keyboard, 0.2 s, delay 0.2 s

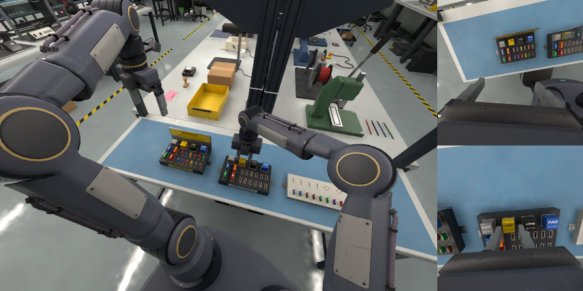R 109 575 423, 0 100 0, 96 0 -27, 36. L -217 313 437, 0 100 0, 85 0 -52, 110. Base. Camera 650, 0 76 65, 100 0 0

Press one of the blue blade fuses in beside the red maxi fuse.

R> d37 r3 s25 x26
